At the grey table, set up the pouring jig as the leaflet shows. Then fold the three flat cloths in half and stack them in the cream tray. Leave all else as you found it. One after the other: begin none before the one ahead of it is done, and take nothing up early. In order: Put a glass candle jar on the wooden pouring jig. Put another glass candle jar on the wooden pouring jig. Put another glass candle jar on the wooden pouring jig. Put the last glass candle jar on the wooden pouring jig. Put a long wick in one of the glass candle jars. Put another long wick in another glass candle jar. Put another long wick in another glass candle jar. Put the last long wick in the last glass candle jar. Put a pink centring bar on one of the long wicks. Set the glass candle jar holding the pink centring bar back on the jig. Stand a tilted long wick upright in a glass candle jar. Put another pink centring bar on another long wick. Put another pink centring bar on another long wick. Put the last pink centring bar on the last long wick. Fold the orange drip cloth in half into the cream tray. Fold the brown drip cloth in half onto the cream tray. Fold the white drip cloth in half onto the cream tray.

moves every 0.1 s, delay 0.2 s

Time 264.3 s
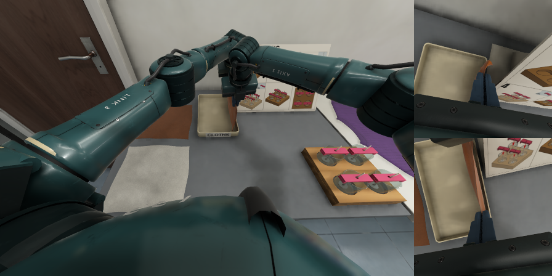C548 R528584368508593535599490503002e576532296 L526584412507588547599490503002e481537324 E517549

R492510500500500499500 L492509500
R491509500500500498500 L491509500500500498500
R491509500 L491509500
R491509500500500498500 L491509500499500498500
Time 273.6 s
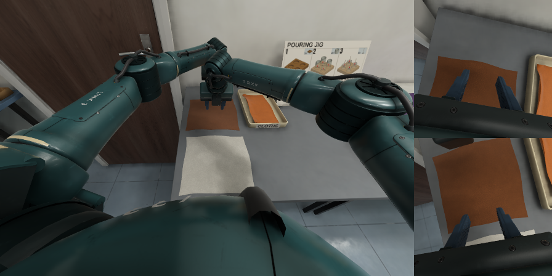C548 R508591372500592540600500500051e562537298 L507591416499588548600500500051e463540330 E517549

R498521502 L498521502
R497523502500499500500 L498523502500499499500
R498524501 L498524501
R499524501 L499523501
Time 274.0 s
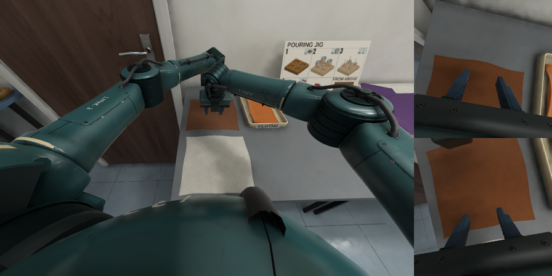C548 R507600373499592540600500501051e560542298 L506600417500588548600500501051e464544329 E517549

R500521501 L500521500
R500517500 L500517501
R499512500 L500513500
R499509500 L500509500
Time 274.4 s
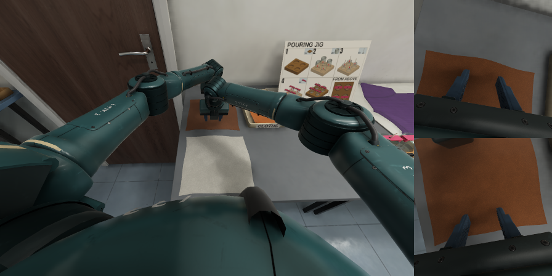C548 R506609373499592540600500501051e558547297 L506609417500588548600500501051e466549328 E517549

hold
R501501500
R501500500
L500500500
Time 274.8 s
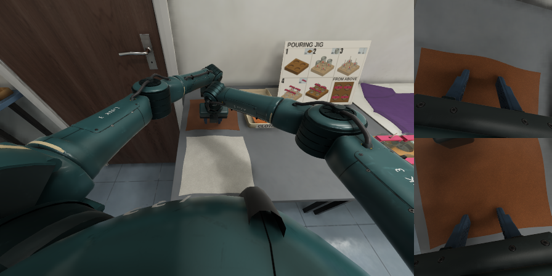C548 R506611373499592540600500501051e558548297 L506611417500588548600500501051e467551328 E517549

hold
hold
hold
R500500501
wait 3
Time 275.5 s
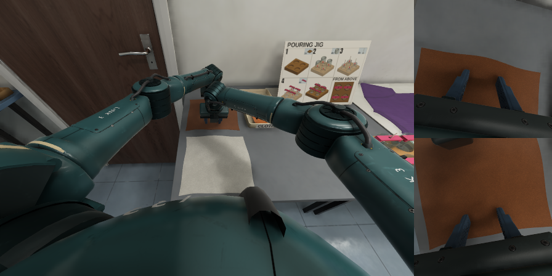C548 R506611373499592540600500501051e558548297 L506611417500588548600500501051e467551328 E517549

L500501500
L500502500
hold
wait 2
R500501500
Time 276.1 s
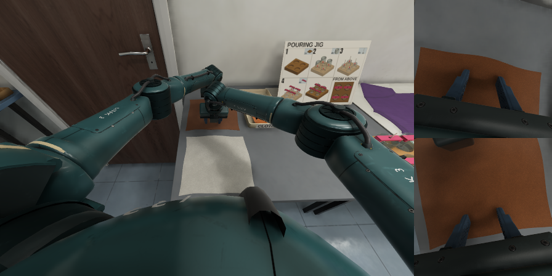C548 R506611373499592540600500501051e558548297 L506612417500588548600500501051e467551327 E517549

R500503500 L500502500
R500504500 L500503500
R500504500 L500504500
R500503500 L500503500
R500503500 L501503500
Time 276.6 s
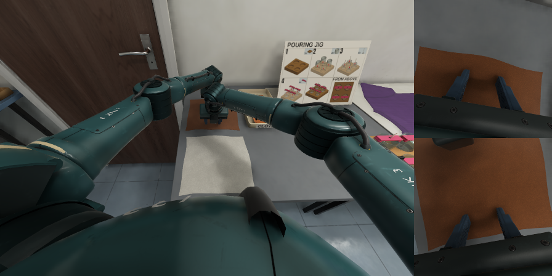C548 R506613373499592540600500501051e557549297 L506613417500588548600500501051e468551327 E517549

R500504500500500500497 L501504500
hold
R500504500499500500490 L500504500500500500497
L500504500500500500496
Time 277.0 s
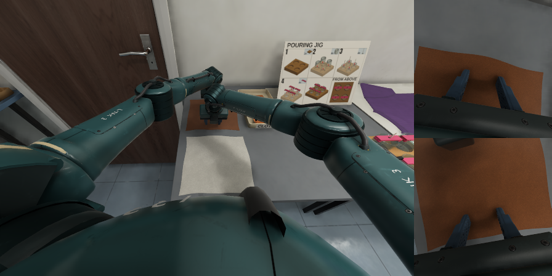C548 R506613374499591540600500501049e557549297 L506613417499588548600500501051e469552327 E517549

R501504500500500500509
hold
hold
hold
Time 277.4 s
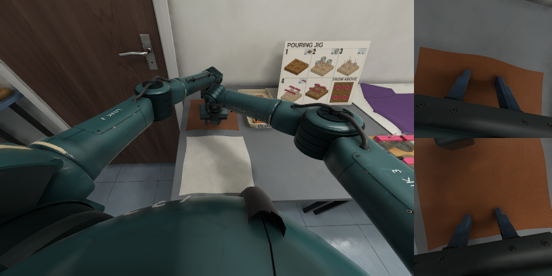C548 R506613374499591541600500501049e558549297 L506613417499587549600500501048e468552327 E517549

hold
R501504500499500500494 L501504500499501499495
L501505500
hold
hold
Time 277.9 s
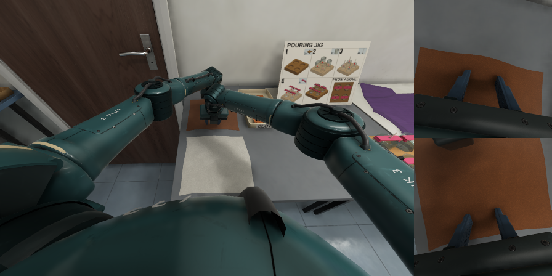C548 R506613374499591540600500501044e558549298 L505613417500588548600500501043e468552327 E517549

R500505500499500500493 L502505500499500500494
hold
L502504499500500499497
R500504500
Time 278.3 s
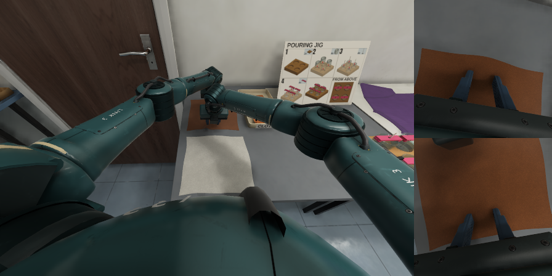C548 R506613374499591540600500501038e558549298 L505613417499588548600501501038e470552327 E517549

R500504500500501500493 L500505500499500500496
L501505500499500500500
R501504500499500500500
L501505499
